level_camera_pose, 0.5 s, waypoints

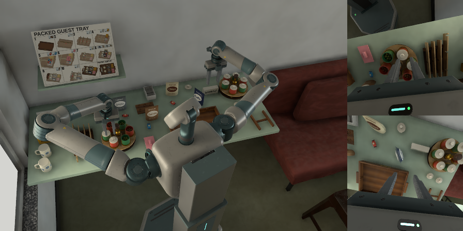R 295 1315 1450, 0 100 1, 93 0 36, 58. L -315 1407 1094, 0 100 1, -97 1 -23, 34. Base. Camera 1558, 3 75 66, 100 -4 0
R574829613500600501593500536058 L421852524500600501403501477034 B500500500

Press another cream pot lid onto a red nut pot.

R574829613500600500593500536058 L414847526502600504462505408034
